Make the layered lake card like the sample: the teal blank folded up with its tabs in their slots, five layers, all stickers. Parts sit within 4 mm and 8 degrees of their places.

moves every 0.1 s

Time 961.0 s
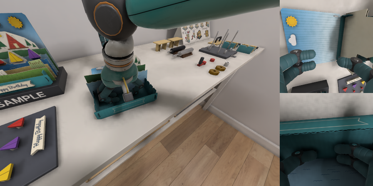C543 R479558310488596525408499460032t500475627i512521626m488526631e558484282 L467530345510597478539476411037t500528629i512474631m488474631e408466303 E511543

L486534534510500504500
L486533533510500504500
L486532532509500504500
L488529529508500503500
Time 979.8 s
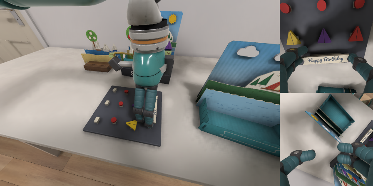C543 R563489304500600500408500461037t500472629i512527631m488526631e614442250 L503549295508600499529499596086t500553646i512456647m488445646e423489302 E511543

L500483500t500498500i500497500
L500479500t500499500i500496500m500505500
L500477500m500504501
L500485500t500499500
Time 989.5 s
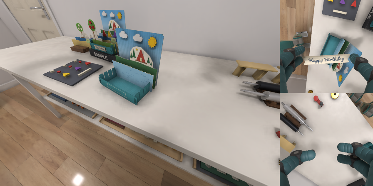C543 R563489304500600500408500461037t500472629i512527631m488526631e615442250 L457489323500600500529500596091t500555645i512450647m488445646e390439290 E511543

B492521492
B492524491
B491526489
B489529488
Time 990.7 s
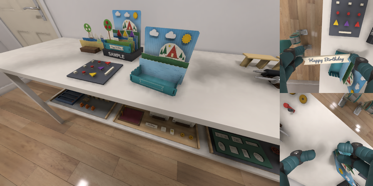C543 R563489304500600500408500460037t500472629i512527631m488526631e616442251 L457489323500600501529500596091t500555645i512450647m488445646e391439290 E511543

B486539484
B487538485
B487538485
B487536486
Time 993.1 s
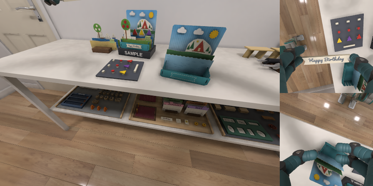C543 R561494306500600500402500482029t500476629i512523631m488522631e613444252 L463496325504599512543488590091t500555645i512450647m488445646e389441291 E511543

R490523513500532500500t500503501i500497500 L526529507517522497500
R489524513500533499500t500502499i500497499m500497499 L527531506518522498500
R489524513501533499500t500501500i500499500m500499500 L528532506519521499500
R489524513501533500500t500502499i500496499m500497499e491507512 L529531504519521501500
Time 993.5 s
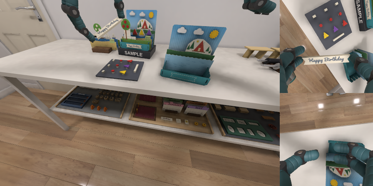C543 R556505312500600500405500531024t500479629i512520630m488520630e609448258 L475509328513593535568466564091t500555645i512450647m488445646e392448294 E511543

R489524513501534500500t500500501i500500501m500501500 L530529502520521502500
R489524513500534500500i500501500 L532528499521520502500
R489524512500533500500 L533527497521519503500e525521513
R490524512501533500500i500501500 L534525495521518505500
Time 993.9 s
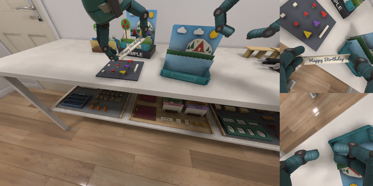C543 R552515317500600499432500573025t500479630i512520631m488520630e605453263 L489521328523579557585455528091t500555645i512450647m488445646e401458300 E511543

R490524513501533500500 L534523492522517507500
R489524513500533500500 L535522490523516507500
R489524513500533499500 L536521490523515508500
R489524513501533499500 L536521490523513509500
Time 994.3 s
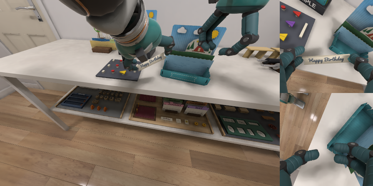C543 R547526323500600499475501597025t500479630i512521631m488521630e599458268 L505531324530560574593463492091t500555645i512450647m488445646e418469305 E511543

R489524513501533500500e487510510 L536521490523512510500
R489524512501533500500 L536522489524511511500
R490523512501532500500 L536522489524510512500
R491520510500528500500 L535522490524509512500
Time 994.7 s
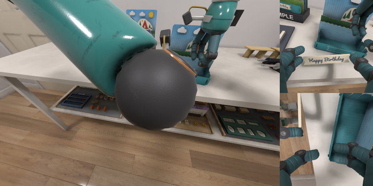C543 R542536328500600500524500597025t500479630i512521631m488521630e592464273 L521539320535536587594488467091t500555645i512450647m488445646e442480305 E511543

R493516508500522500500 L533522490523507512500
R496509505501513500500 L528521491519505511500
L521518493514503508500
L512511497507501504500
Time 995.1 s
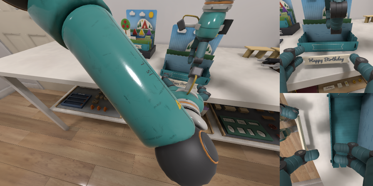C543 R541540330500600500539500592025t500479630i512521631m488521630e589467275 L532547316537517591591510461091t500555645i512450647m488445646e461490297 E511543

hold
hold
hold
R501505500 L502501507500501500500
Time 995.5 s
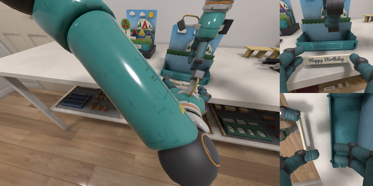C543 R541540330500600500539500592025t500479630i512521631m488521630e590467274 L533547316537517591591510461091t500555645i512450647m488445646e462491296 E511543

R503510500 L505502513
R504513501 L506502516
R504512502500499500500 L507502516
R503512501 L506502517
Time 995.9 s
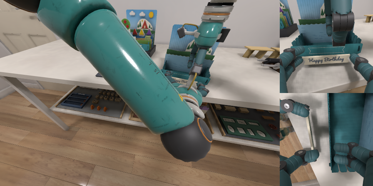C543 R542545330500600500538500592025t500479630i512521631m488521630e590469274 L536548324538517591591511460091t500555645i512450647m488445646e462490297 E511543

R503513500 L506503516
R503516500 L505503513
R502518500 L504502510
R501515500 L503501508
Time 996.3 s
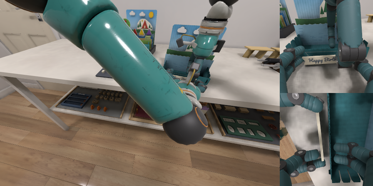C543 R543552330500600500538500592025t500479630i512521631m488521630e589473274 L538549329538517591591511460091t500555645i512450647m488445646e462490297 E511543

R500511500 L503500506
R499507499e497500501 L502500504
R499504498 L501500503
R499500498 L501500503
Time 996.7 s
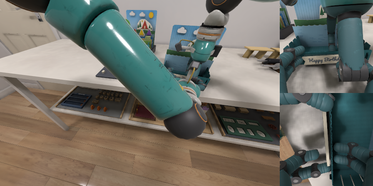C543 R543555330500600500538500593025t500479630i512521631m488521630e588474274 L539549331538517591591511460091t500555645i512450647m488445646e463490296 E511543

R499501496
hold
L500500501
hold
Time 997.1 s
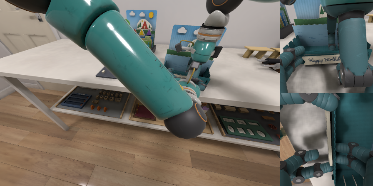C543 R543555329500600500538500593025t500479630i512521631m488521630e589474274 L539550331538517591591510460091t500556645i512450647m488445646e463490296 E511543

hold
Rm500499501
Rt500501499m500499500 Lt500497501i500501500m500503501
R500500500t500504498i500497499m500497499 Lt500492501i500505500m500507501
R500501501t500507496i500494497m500494497 Lt500486501i500509500m500511501
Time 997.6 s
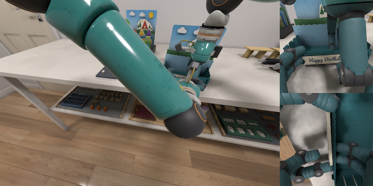C543 R543555329500600500538500593023t500481629i512521631m488521631e589474274 L539550331538517591591510460088t500555646i512452647m488446647e463490296 E511543

R500501502t500511495i500490496m500491496 Lt500482500i500512500m500515501
R501501502t500510495i500490495m500491495 Lt500485500i500507500m500514501
R501501502t500507497i500491496m500491496 Lt500487500m500514500
Rt500503499i500494497m500494497 Lt500492500i500498500m500512500
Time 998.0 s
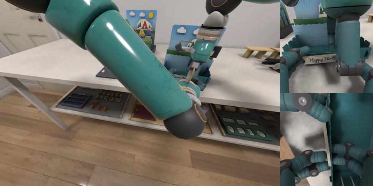C543 R544555331500600500538500592005t500492624i512514628m488514627e588475274 L539550331538517591591511460076t500547646i512461647m488448647e463490296 E511543

R500500500i500495498 Lt500496500i500496500m500508500
R499500501i500496498 Lt500497500i500498500m500508500
R499501501 Lt500498500m500506500
Rt500502499i500496498m500496498 Li500499500
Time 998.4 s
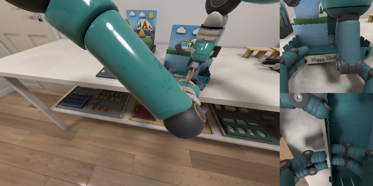C543 R544555331500600500538500593004t500492624i512513627m488513627e588475274 L538550331538517591591511460076t500547646i512458647m488450646e463490296 E511543

R499500500t500507498i500490497m500490498 Lt500499500
Lm500505500
Rt500508497i500490497m500490497 Lt500499500i500499500m500504500
Rt500510495i500489495m500489495 Lt500500499
Ri500488495 Lt500501500i500499500
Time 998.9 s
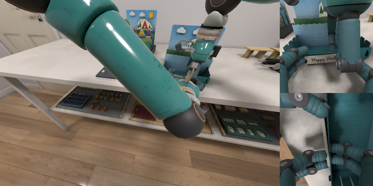C543 R544555331500600500538500593002t500492626i512512629m488512629e588475274 L538550331538517591591511460077t500547645i512457647m488450646e463490296 E511543

Ri500488494m500488494
Rt500510494 Li500499500
Li500499500
Lt500503500i500495500m500500501
L501498500t500509501i500488501m500494501
L501498499t500514500i500484500m500490500
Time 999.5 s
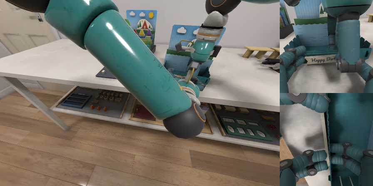C543 R544555331500600500538500593002t500492626i512512630m488512630e588475274 L538550331538517591591511460087t500552646i512449648m488447647e462490296 E511543

Rt500508495i500491495m500491495 Lt500514500m500491500
Rt500503499i500497499m500497499 L500500499t500511499i500493499
Rt500499500i500501500m500501500 L499501497t500503500
R501499500t500498500i500502500m500503500 L499501496t500499500
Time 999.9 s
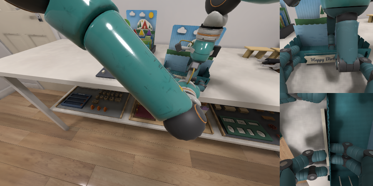C543 R543555331500600500538500593004t500491627i512513630m488513630e588475274 L538550330538517591591510460107t500564646i512440647m488440647e463490296 E511543

R501496500t500496500i500503500m500504500 L499500496
R500487500t500495500i500504500m500504500 L498499496i500499500
R500477500t500493501 L498499496
R500466500t500494502 L497498493
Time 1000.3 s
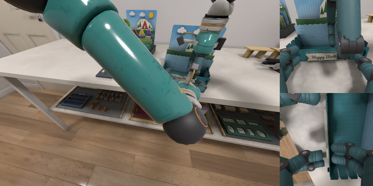C543 R543548331500600500538500593014t500485627i512516630m488517630e589472274 L537549328538517591591510460106t500562646i512439647m488440647e462490296 E511543

R500458500 L496496490
R500452500t500497502m500501501 L494490486
R500454500e502473500 L493487483
R500471500e500482501 L495491488
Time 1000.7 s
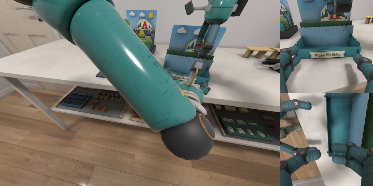C543 R544529331500600501538499592018t500482629i512517630m488517631e591462274 L535545322538517591591510460106t500562646i512439647m488440647e461488297 E511543

R500491500 L498497496
R500501500499500500500
hold
hold
R500500500
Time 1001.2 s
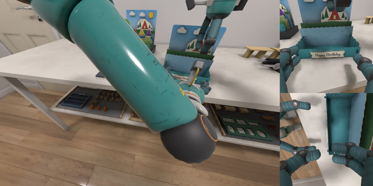C543 R544528331500600500538500593019t500481629i512517630m488517631e591460274 L535545322538517591591511460106t500562646i512439647m488440647e461488298 E511543

hold
L501501500
hold
hold
hold
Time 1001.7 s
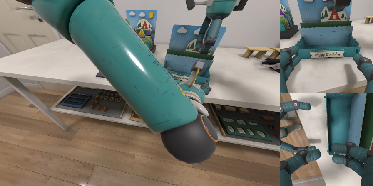C543 R544528331500600500538500592019t500481629i512517630m488517631e591460274 L535545322538517591591511460106t500562646i512439647m488440647e461488298 E511543

R506487492 L493486501496500497500
R512473483 L484473503492499494500
R516464477 L476473505485496489500
R518464473 L469482506478493483500
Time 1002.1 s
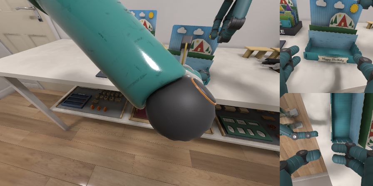C543 R549516324500600500538500592019t500481629i512517630m488517631e598455269 L527537323537529589593492464106t500562646i512439647m488440647e452481303 E511543

R520462473 L465486507476490481500
R520463473 L464489507475489482500
R520463473e521478475 L464490508475488482500
R520463473e519478474 L463488509476486483500
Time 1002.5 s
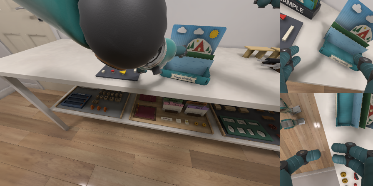C543 R558499312500600500538500592019t500481629i512517630m488517631e608446258 L510532326533551579590457491106t500562646i512439647m488440647e428476306 E511543

R518466475e516482475 L463488509476484484500
R515470478500500500500 L464487509477483485500
R509483487 L464488508477482487500
L465486508477481488500
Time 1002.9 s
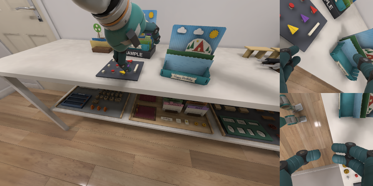C543 R564489304500600501538499592019t500481629i512517630m488517631e614440249 L494527330527571565575442532106t500562646i512439647m488440647e407470303 E511543

L465482507477479489500
L466480504478478490500
L469477501478476491500
L471475499479475493500
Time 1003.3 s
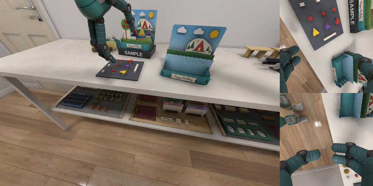C543 R563489304500600500538500592019t500481629i512517630m488517631e614440249 L480518331520586547547450572106t500562646i512439647m488440647e394460297 E511543

L473472497479475494500
L475470496480474495500
L477470494480473497500
L478469493481473499500
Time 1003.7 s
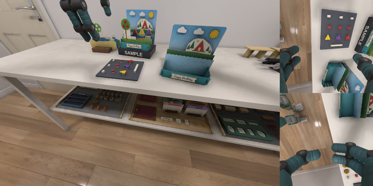C543 R563489304500600500538500592019t500481629i512517630m488517631e614440249 L469505328511596526510473596106t500562646i512439647m488440647e389452293 E511543

L478469494482473501500
L478469494482472502500
L480472494484474503500
L483476495487478504500
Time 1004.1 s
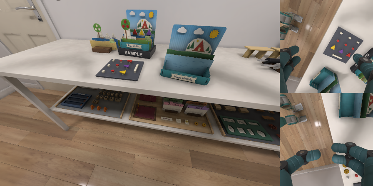C543 R563489304500600500538500592019t500481629i512517630m488517631e614440249 L459492325502600504471497596106t500562646i512439647m488440647e389445292 E511543

L490486497492487503500
L497496499
L500500500500499501500
hold
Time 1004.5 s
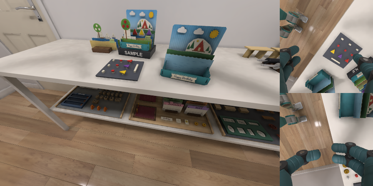C543 R563489304500600500538500592019t500481629i512517630m488517631e614440249 L458489324500600500463500593106t500562646i512439647m488440647e390444292 E511543

hold
hold
B504503500
B510508500
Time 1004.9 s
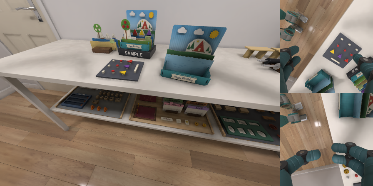C543 R564489304500600501538499592019t500481629i512517630m488517631e614440249 L458489324500600500463500593106t500562646i512439647m488440647e390444292 E511543

B517513500
B524518500
B530523500
B535528500
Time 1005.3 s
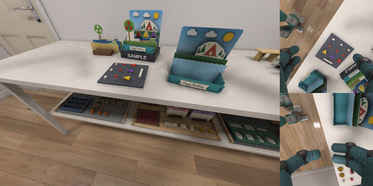C543 R563489304500600500538500592019t500481629i512517630m488517631e615440247 L458489324500600500463500593106t500562646i512439647m488440647e391444290 E511543

B538531501
B541533501
B544535500
B546536500
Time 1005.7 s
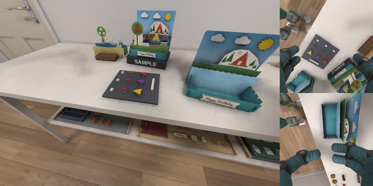C543 R563489304500600500538500592019t500481629i512517630m488517631e615440246 L458489324500600500463500593106t500562646i512439647m488440647e391444290 E511543

B545535500
B544534501
B541533501
B538531500
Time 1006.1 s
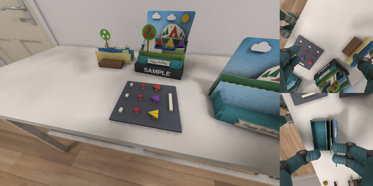C543 R563489304500600500538500592019t500481629i512517630m488517631e615440247 L458489324500600500463500593106t500562646i512439647m488440647e391444290 E511543

B534527500
B529523500
B523518500
B517513500
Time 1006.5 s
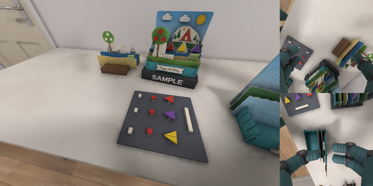C543 R563489304500600500538500592019t500481629i512517630m488517631e614440248 L458490324500600499463501593106t500562646i512439647m488440647e391444291 E511543

B510508500
hold
hold
hold
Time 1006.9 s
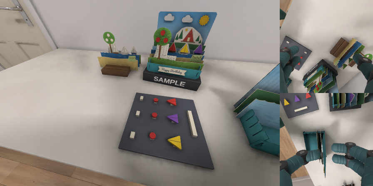C543 R563489304500600500538500592019t500481629i512517630m488517631e614440249 L458489324500600500463500593106t500562646i512439647m488440647e390444293 E511543

hold
hold
hold
hold
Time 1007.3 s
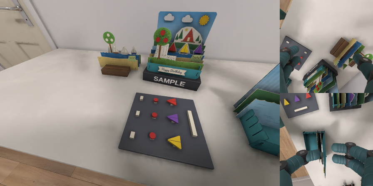C543 R563489304500600500538500592019t500481629i512517630m488517631e614440249 L458489324500600500463500593106t500562646i512439647m488440647e390444292 E511543

hold
L506509511500505500500t500494500i500505500m500505500
L512520522501509500500t500488500i500512500m500511500
L516527529501512500500t500489500m500511500
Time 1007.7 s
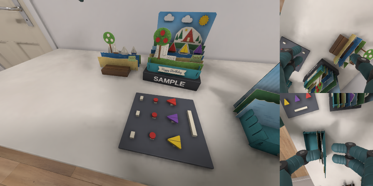C543 R563489304500600500538500592019t500481629i512517630m488517631e614440249 L461495330500600500472500596091t500554646i512446647m488447647e393446295 E511543

L518527532502513500500t500492500i500511500m500511500
L518528532502514500500t500495500i500512500m500511500
L518529532502514499500t500496500i500512500m500511500
L518530533502514499500t500494500i500512500m500511500
